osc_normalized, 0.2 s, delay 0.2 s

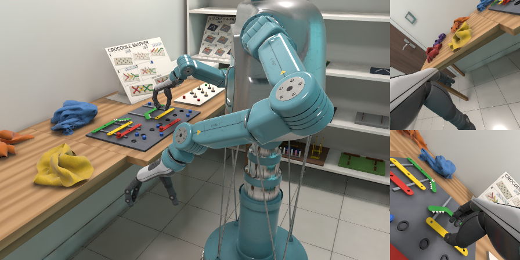R 424 -250 59, 4 -1 -100, 91 -40 4, 27, tips 15 26 124, 24 67 126, 6 68 125. L 348 400 28, 0 0 -100, -100 0 0, 96, tips 15 12 123, 21 -106 124, 4 -106 125. Base. Camera 185 1133 569, 6 -91 -41, -100 -7 0

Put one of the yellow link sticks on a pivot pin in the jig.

[-0.004, -0.005, -0.076, 0.012, 0.049, -0.003, 0.45, 0.000, 0.000, 0.000, 0.000, 0.000, 0.000, 0.000, 0.000, 0.000, 0.000, 0.000, 0.000, 0.000, 0.000, 0.000, -1.00, 0.000, 0.000, 0.000, 0.000, 0.000, 0.000, 0.000, 0.000, 0.000, 0.000, 0.000, 0.000]
